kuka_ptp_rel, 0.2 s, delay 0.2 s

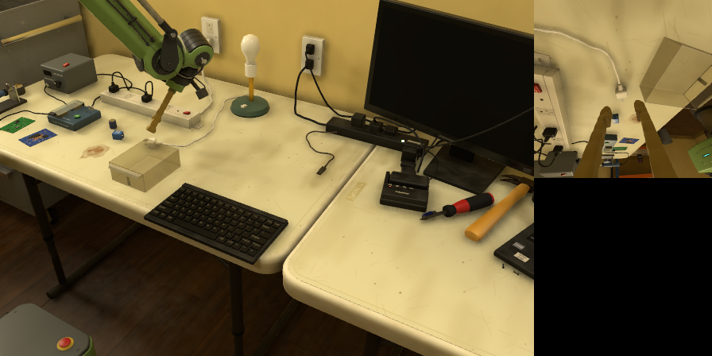R joints 25 43 143 22 112 42, 640 -187 83, -21 47 -86, -90 -44 -3, 44. Torso joints 228. Camera -286 -1095 751, 71 42 -56, 51 -86 0

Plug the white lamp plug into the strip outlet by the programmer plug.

PTP_REL {A1 0.00, A2 0.06, A3 0.07, A4 -0.01, A5 0.05, A6 0.29}
